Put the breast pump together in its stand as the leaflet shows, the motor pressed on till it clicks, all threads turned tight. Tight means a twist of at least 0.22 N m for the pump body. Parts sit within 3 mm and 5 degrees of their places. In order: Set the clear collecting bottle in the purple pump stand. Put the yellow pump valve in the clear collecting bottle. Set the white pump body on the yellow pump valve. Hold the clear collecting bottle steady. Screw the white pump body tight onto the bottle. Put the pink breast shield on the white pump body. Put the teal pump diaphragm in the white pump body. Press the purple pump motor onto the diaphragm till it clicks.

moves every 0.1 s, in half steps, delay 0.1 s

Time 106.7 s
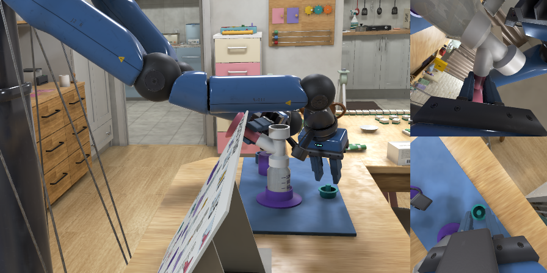C514 R566594506522591534584500446030e474529487 L521566507448489415544412484022e480543577

R502514506
R500504502500500500493 L500500500
hold
R500500500500500500493
hold
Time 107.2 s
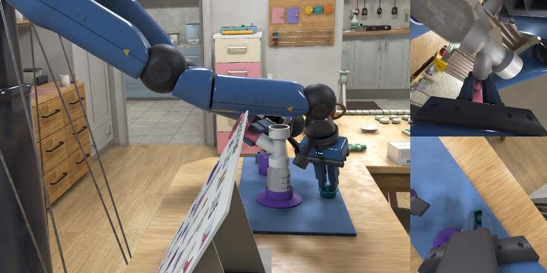C514 R567598508522591534584500446017e477525488 L522566507448490415544412484022e482541576

R500500500500500500496
hold
R500500500500500500496
R500500500500500500504
hold
L500500500500500500510
L500500500500500500505
hold
L500498500
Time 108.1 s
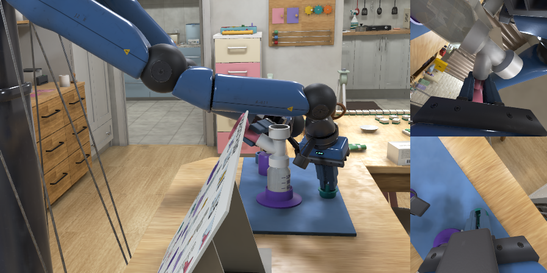C514 R567598508521591534584500446010e477525488 L522566507448490415544412484022e482541576

hold
hold
L500500500502498500500
L502502498508486498500
L504504498512476496500
